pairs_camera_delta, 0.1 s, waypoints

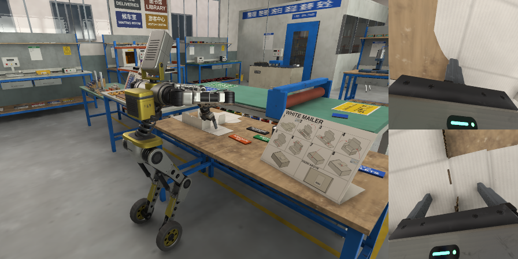R 124 -32 1680, 32 77 56, 65 26 -72, 109. L 100 -161 1958, 16 87 46, 64 26 -72, 0. Base. Camera 576, -1 -94 -35

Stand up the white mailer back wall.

R: position x=+2 y=+17 z=+5 rotation rx=-0.2 ry=+0.7 rz=-0.8 grip=+1 | L: position x=+2 y=+9 z=+4 rotation rx=-0.6 ry=-0.2 rz=+0.4 grip=+1 | base forward=+0 left=+0 turn_left=+0.0
